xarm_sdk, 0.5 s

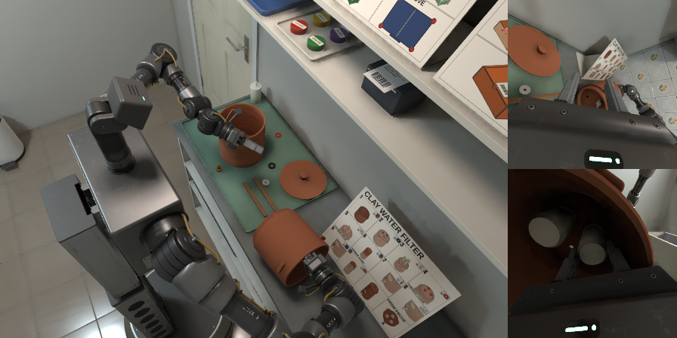R 434 -287 151, -6 99 -8, -19 7 98, 51. L 506 52 265, 56 -77 -32, -40 -58 71, 47. Base. Camera 30 -645 1317, 32 49 -81, 85 -53 1
right.set_servo_cartesian([433.5, -286.9, 150.6, 94.9, 10.6, -175.6])
right.set_gripper_position(392)
left.set_servo_cartesian([506.1, 51.9, 264.7, 114.2, -39.2, 20.2])
left.set_gripper_position(361)
base.move(0.0, 0.0, 0.0)

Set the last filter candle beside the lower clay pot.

right.set_servo_cartesian([433.3, -287.0, 150.6, 94.8, 10.6, -175.6])
right.set_gripper_position(316)
left.set_servo_cartesian([566.1, 181.3, 290.4, 120.7, -28.4, 23.9])
